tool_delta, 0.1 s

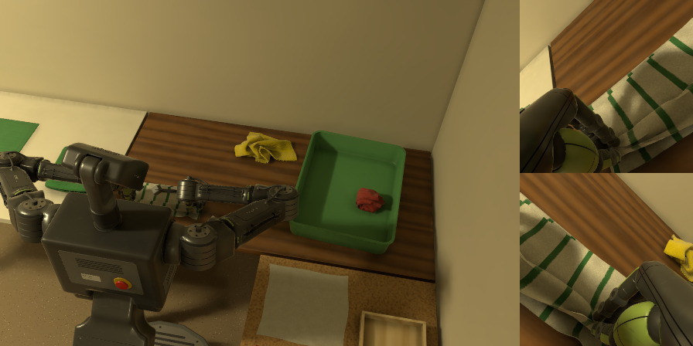R -203 1431 1203, -1 100 1, 6 -1 100, 0, tips 15 36 125, 21 49 125, 4 48 126, -13 47 121, -28 49 110. L -414 1432 1237, -1 100 -1, -21 -1 -98, 0, tips 14 -37 126, 21 -51 126, 3 -53 126, -13 -47 122, -28 -49 109. Base. Camera 2248, 2 72 69, 100 -2 0

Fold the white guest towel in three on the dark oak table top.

R500498512500500500500t501511497i499496498m500496498r500500500l500500500 L500502513500500500499t502486496i499507498m500503498r500499500l500499500
